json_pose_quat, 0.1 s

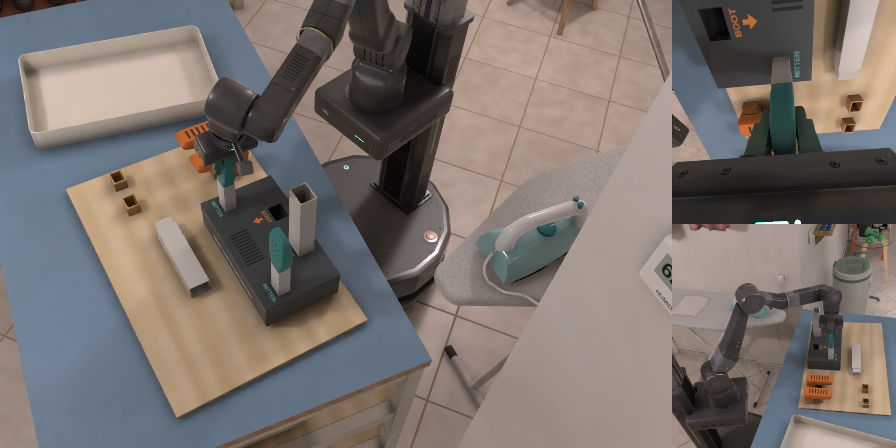R 634 101 209, -6 -25 -97, 97 -22 0, 22. Base. Camera 1171 887 1278, -45 -40 -80, -72 69 6
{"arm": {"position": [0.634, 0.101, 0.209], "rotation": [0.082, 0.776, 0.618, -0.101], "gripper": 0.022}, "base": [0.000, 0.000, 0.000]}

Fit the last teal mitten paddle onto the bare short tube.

{"arm": {"position": [0.635, 0.101, 0.207], "rotation": [0.081, 0.776, 0.618, -0.098], "gripper": 0.038}}
